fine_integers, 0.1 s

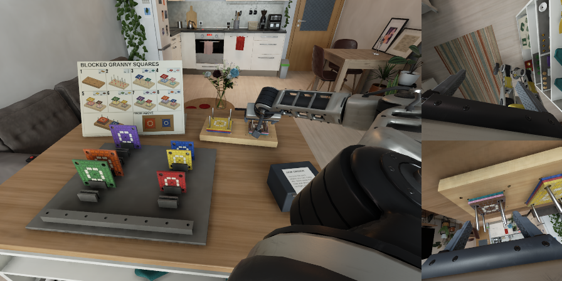R 343 -725 85, 33 -65 -69, 89 45 0, 90. L 290 330 241, 0 0 -100, 0 -100 0, 110. Base. Head -53 34. Camera 93 -71 447, 49 -66 -56, -80 -60 0
34322,-72546,8493,12535,20395,-5374,9000,29010,32959,24075,-31412,-14,-13,11000,0,0,0,-9318,5957

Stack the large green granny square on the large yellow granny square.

34788,-70829,12694,11932,20853,-5644,9000,29029,32957,24080,-31415,-13,-16,11000,1,-1,-2,-9297,5955
